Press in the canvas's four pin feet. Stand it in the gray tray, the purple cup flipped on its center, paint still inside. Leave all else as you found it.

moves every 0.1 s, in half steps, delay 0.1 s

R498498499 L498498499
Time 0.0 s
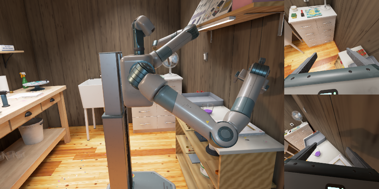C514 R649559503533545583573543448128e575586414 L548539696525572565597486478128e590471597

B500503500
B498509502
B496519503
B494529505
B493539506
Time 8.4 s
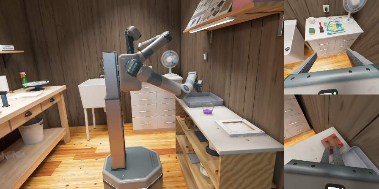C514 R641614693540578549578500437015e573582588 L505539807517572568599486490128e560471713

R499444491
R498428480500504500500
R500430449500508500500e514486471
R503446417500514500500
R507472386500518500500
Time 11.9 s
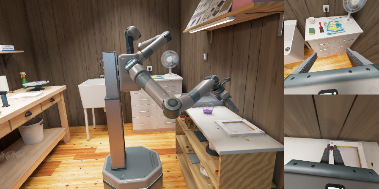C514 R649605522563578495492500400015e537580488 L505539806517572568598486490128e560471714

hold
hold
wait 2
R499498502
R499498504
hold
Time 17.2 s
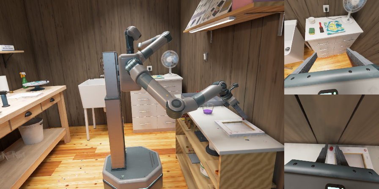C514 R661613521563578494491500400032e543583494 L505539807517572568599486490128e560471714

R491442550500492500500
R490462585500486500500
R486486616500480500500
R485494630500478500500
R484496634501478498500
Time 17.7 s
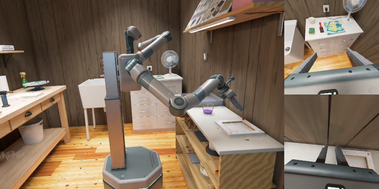C514 R660604536563578500499500400032e547581497 L505539807517572568599486490128e560471714

R483498636501478498500e531526557
R483496636501478498500
R485498636500476500500
R484496634500476500500
R484498634500476500500
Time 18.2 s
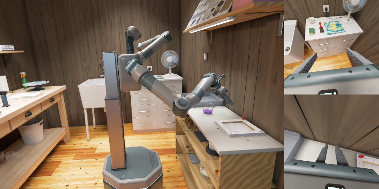C514 R658604565563577510516500401032e554585508 L505539807517572568599486490128e560471714

R483498636503478499500
R483498636503478499500
R483498636503478499500
R484498634500476500500
R484498634500476500500
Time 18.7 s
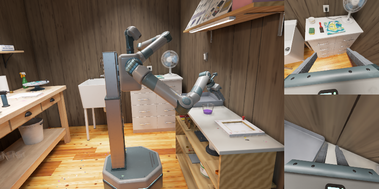C514 R655604595561577521532500405032e561588522 L505539807517572568599486490128e560471714

R484496634500478500500
R482498633501478498500
R484496634501478498500
R482498633503476499500
R482498633502476501500
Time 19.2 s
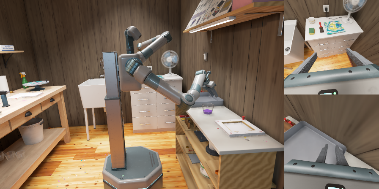C514 R652604624557577530548500412032e568588539 L505539807517572568599486490128e560471714

R482496633503478499500
R482498633501478498500e518492595
R484496634501478498500e516490596
R482496633500478500500e513486598
R482496633501478498500
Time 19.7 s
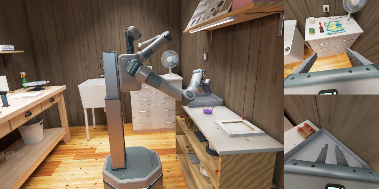C514 R650604653551576540562500421032e573586558 L505539807517572568599486490128e560471714

R483496631501476498500
R483498630501478498500
R484496621503478499500
R486496597503484499500
R491496564503488499500
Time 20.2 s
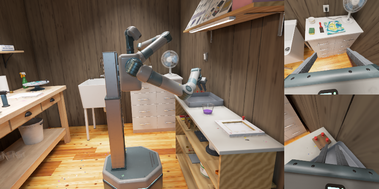C514 R647604681544576548574500433032e576581578 L505539807517572568599486490128e560471713

R493496532
R496496511
R498498499500500500500
hold
hold
hold
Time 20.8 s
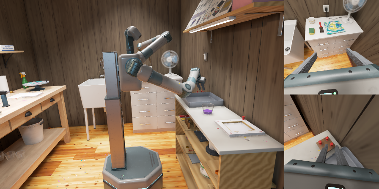C514 R646604687542576550576500435032e576579584 L505539807517572568598486490128e560471713

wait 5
R499498497
hold
hold
R500502500
R503508503
R511522512
R516532520
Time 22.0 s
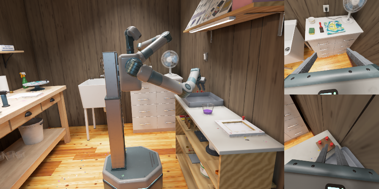C514 R647605688542576550576500435032e576579585 L505539807517572568598486490128e560471713

R521540526
R521538526
R516530520
R510518514
R504508506
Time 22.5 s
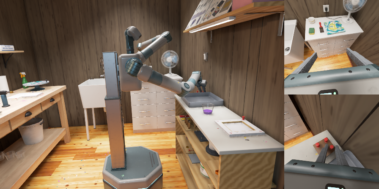C514 R651613693542576550576500435032e574578591 L505539807517572568599486490128e560471713

hold
hold
R499498497500500500468
hold
hold
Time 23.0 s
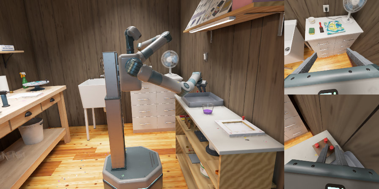C514 R652614694542576550576500435016e574578592 L505539807517572568598486490128e560471713

hold
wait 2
R496484499
R497470497
R499442491
R499426478500502500500e514478490
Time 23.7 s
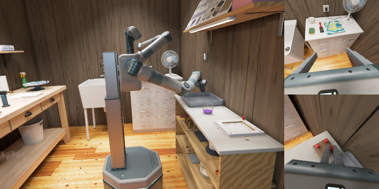C514 R652612694542576549576500435015e575577592 L505539807517572568599486490128e560471713

R500428445500508500500
R499448411500514500500
R501474380500518500500
R501488367502520501500
R500496363500520500500
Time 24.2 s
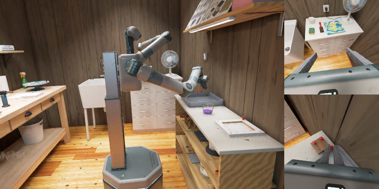C514 R652601678546576546571500429015e577577582 L505539807517572568598486490128e560471713

R500498363500520500500
R500500363500520500500e486530406
R501500361499522502500
R499500360499522502500
R501498361500522500500
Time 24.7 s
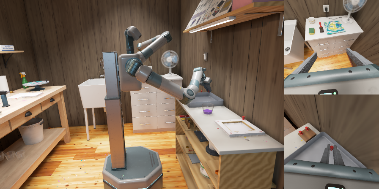C514 R652600649553576539559500419015e575584560 L505539807517572568599486490128e560471714

R501498361500520500500
R501500361500520500500
R499500362500520500500
R500498363500520500500
R500498363498522499500
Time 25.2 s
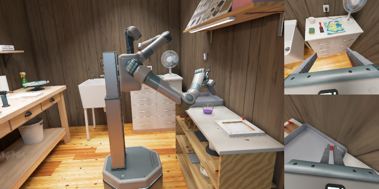C514 R652601620558575531546500411015e569587539 L505539807517572568598486490128e560471714

R501498361497522501500
R499500362497522501500e463502422
R500498363500520500500e460502425
R500498363500520500500e458500424
R500498363500520500500e457492422
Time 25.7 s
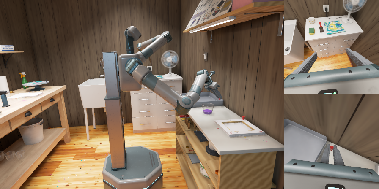C514 R651601590562576521532500405015e561587521 L505539807517572568598486490128e560471714

R499498362500522500500
R500498363500522500500
R500498365500522500500
R500498363498522499500
R498498364498520499500
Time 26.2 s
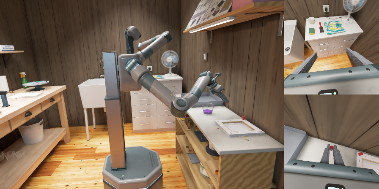C514 R651600561564576511516500401015e551585504 L505539807517572568598486490128e560471714

R498498364498520499500
R500498365500520500500
R500498363500522500500
R500498363500522500500
R498498364500522500500
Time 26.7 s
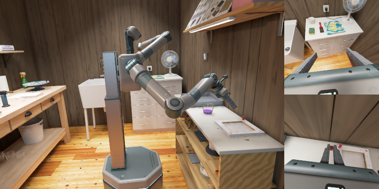C514 R651601531565576501501500400015e540581491 L505539807517572568598486490128e560471714

R498498364498522499500
R498498364498522499500
R500498365498522499500
R500502365500520500500
R500512369500520500500
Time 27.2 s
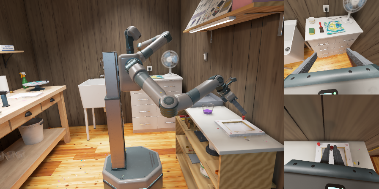C514 R651601502564576490485500401015e531575481 L505539806517572568598486490128e560471713

R499522379500518500500
R496526412500514500500
R497520446
R497510478498504499500
hold
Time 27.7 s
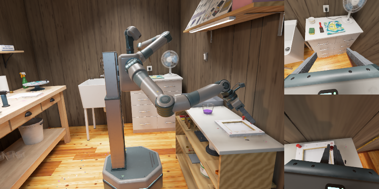C514 R651605481563576484475500403015e526572477 L505539806517572568598486490128e560471713

hold
hold
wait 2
R499496504
R498496506
hold
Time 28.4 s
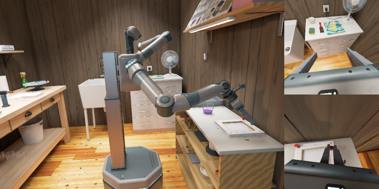C514 R651606481563576483475500403015e526572477 L505539806517572568599486490128e560471713

hold
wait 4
R506500500
R518506498
R539512492
R553518488
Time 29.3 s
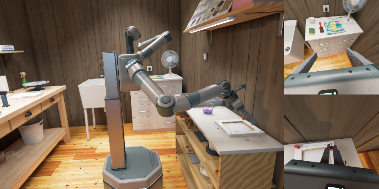C514 R652607481563576483475500403015e527573478 L505539806517572568598486490128e560471713

R555520487
R543524491
R525524496
R510522497
R500522500
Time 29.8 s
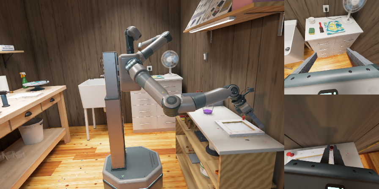C514 R662612479563576483475500403015e536575484 L505539806517572568599486490128e560471713

R497524501
R497524501
R497528501
R497536501
R497544501
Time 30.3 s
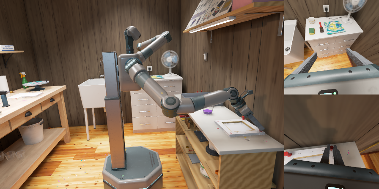C514 R662615479564575483475500403015e535577485 L505539807517572568598486490128e560471713

R497546501
R496546501
R497528501
R497516501
R497506501
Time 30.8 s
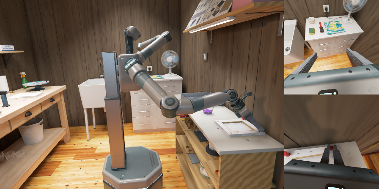C514 R662616479565574482475500403015e534578485 L505539807517572568598486490128e560472713

R497496501
R497494501
hold
hold
hold
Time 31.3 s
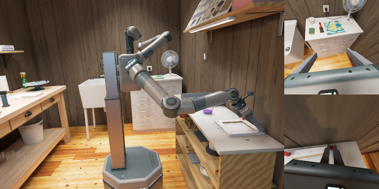C514 R662616479563576483475500403015e535577485 L505539806517572568599486490128e560471713

hold
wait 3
R496494499
hold
hold
hold
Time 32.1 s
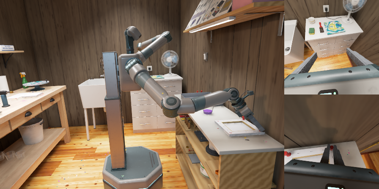C514 R662616478563576483475500403015e535577485 L505539806517572568599486490128e560471713

R497496501500500500517
hold
hold
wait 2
R499488502
R499474504
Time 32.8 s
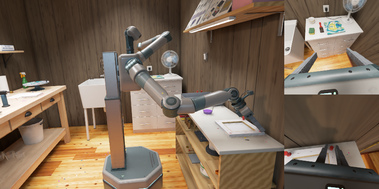C514 R662616478563576483475500403032e535577485 L505539806517572568599486490128e560471713

R497448508
R494432517500498500500
R492436548500492500500
R487456582500486500500
R483480612499482502500e507516515
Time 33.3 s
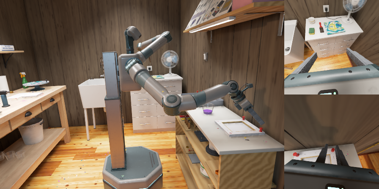C514 R662605483563576485477500403032e536573483 L505539806517572568599486490128e560471713

R480492626499480502500
R482496633501480503500
R482498633502480501500
R480496633502480501500
R480498633500480500500
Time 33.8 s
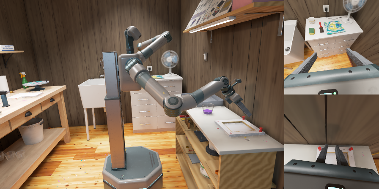C514 R658604510564576494491499400032e538577487 L505539806517572568599486490128e560471713

R480498633499478502500
R481498635499478502500
R480498633499478502500
R479498635500480500500
R480496633502480501500
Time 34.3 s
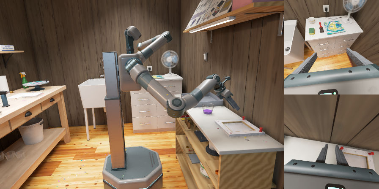C514 R655604538564577503507498400032e543581494 L505539807517572568599486490128e560471714

R480496633502480501500
R480498633499478502500
R480498633499478502500
R480498633499478502500
R480498633501478503500
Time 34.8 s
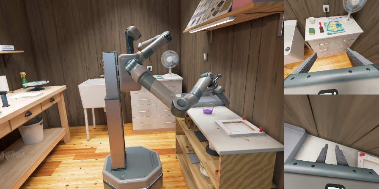C514 R652604567562577513522498402032e551585505 L505539807517572568599486490128e560471714

R480498633500480500500
R480498633500480500500
R480498633500480500500
R480496633499478502500
R478498632501478503500
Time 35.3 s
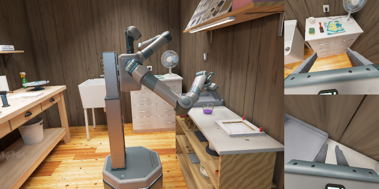C514 R648604596559578522536498407032e560588520 L505539807517572568599486490128e560471714

R478498632501478503500
R479498630502480501500e529506588
R480498633500480500500e528504592
R481496631500480500500e527500594
R480496633500480500500
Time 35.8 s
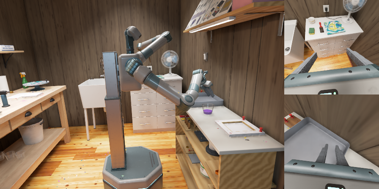C514 R645604625554579530550499414032e567589538 L505539807517572568599486490128e560471714

R479496630500478500500
R479496630500478500500
R479498630500478500500
R479498630500480500500
R479498630501480503500
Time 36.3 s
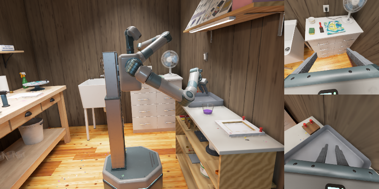C514 R641604653548579538563499423032e573587557 L505539807517572568599486490128e560471714

R479496630501480503500
R479496630502480501500
R479496630500480500500e500474604
R480496626500480500500e497472602
R480498620500480500500e494470599
